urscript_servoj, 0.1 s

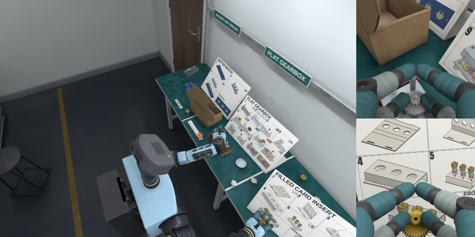R joints -31 52 14 137 17 -33 127, 493 -293 158, 94 17 -31, 17 -99 -1, 0, tips 19 -8 130, 19 7 131, -19 13 131, -19 -14 131. L joints 26 -2 -17 86 -51 -89 156, 596 288 87, 46 73 -50, 85 -53 1, 0, tips 19 7 131, 19 -7 131, -19 -14 131, -19 13 131. Torso joints 663. Base. Camera 30 -398 1259, 24 60 -76, 91 -42 -4
servoj([-0.5421, 0.9089, 0.2415, 2.3959, 0.3044, -0.5759, 2.2113]) # right
rq_move(255) # right
set_thumb([0.019, -0.008, 0.130]) # right
set_index([0.019, 0.007, 0.131]) # right
set_middle([-0.019, 0.013, 0.131]) # right
set_ring([-0.019, -0.014, 0.131]) # right
servoj([0.4468, -0.0382, -0.2973, 1.4963, -0.8981, -1.5533, 2.7206]) # left
rq_move(255) # left
set_thumb([0.019, 0.007, 0.131]) # left
set_index([0.019, -0.007, 0.131]) # left
set_middle([-0.019, -0.014, 0.131]) # left
set_ring([-0.019, 0.013, 0.131]) # left
set_torso([0.663])
set_base([0.000, 0.000, 0.0000])

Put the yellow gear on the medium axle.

set_index([0.019, 0.007, 0.130]) # right
set_middle([-0.019, 0.010, 0.130]) # right
set_ring([-0.019, -0.011, 0.131]) # right
servoj([0.4426, -0.0371, -0.2969, 1.4956, -0.8979, -1.5499, 2.7247]) # left
set_thumb([0.019, 0.006, 0.131]) # left
set_index([0.019, -0.004, 0.131]) # left
set_middle([-0.019, -0.011, 0.131]) # left
set_ring([-0.019, 0.010, 0.131]) # left
